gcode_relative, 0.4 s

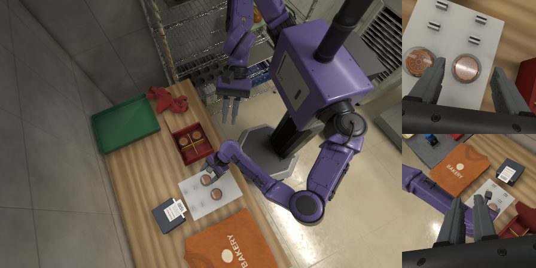R 436 138 513, 32 65 -69, 89 -45 -1, 16. L 539 197 103, 55 19 -82, 33 -94 0, 64. Base. Camera 555 399 1083, -4 -39 -92, -96 27 -7

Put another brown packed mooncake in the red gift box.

T2 G91 G1 X12.6 Y4.0 Z-42.4 A0.0 B0.0 C0.0 S58.6
